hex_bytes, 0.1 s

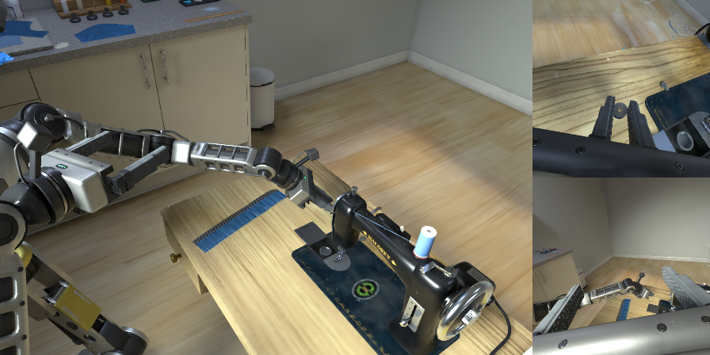R -198 342 493, 52 7 85, 85 -12 -51, 110. L 166 733 798, 77 64 -1, -1 0 -100, 19. Camera 1537, 0 63 78, 100 0 0

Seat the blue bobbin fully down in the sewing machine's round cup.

8008008008008008000007DB8FA7DE78F7F286AE16
